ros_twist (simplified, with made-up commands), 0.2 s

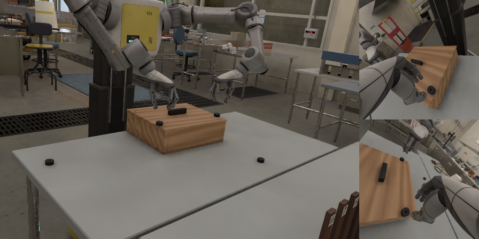R 536 -168 190, 2 2 -100, 58 81 3, 35, tips 14 25 135, 26 76 135, 7 76 135, -11 43 71. L 550 159 191, -1 -2 -100, 58 81 -3, 35, tips 14 -25 134, 25 -76 135, 6 -76 135, -11 -44 71. Base. Camera 1489 -966 529, -69 66 -30, 66 75 10

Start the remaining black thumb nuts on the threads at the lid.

right_twist: {linear: {x: 0.012, y: -0.001, z: -0.007}, angular: {x: 0.00, y: 0.00, z: 0.00}}
right_gripper: {position: 0.035}
right_thumb: {thumb_x: 0.000, thumb_y: 0.000, thumb_z: 0.000}
right_index: {index_x: 0.000, index_y: 0.000, index_z: 0.000}
right_middle: {middle_x: 0.000, middle_y: 0.000, middle_z: 0.000}
right_ring: {ring_x: 0.000, ring_y: 0.000, ring_z: 0.000}
left_twist: {linear: {x: 0.012, y: -0.001, z: -0.007}, angular: {x: 0.00, y: 0.01, z: 0.00}}
left_gripper: {position: 0.035}
left_thumb: {thumb_x: 0.000, thumb_y: 0.000, thumb_z: 0.000}
left_index: {index_x: 0.000, index_y: 0.000, index_z: 0.000}
left_middle: {middle_x: 0.000, middle_y: 0.000, middle_z: 0.000}
left_ring: {ring_x: 0.000, ring_y: 0.000, ring_z: 0.000}
cmd_vel: {linear: {x: 0.145, y: -0.010}, angular: {z: 0.02}}
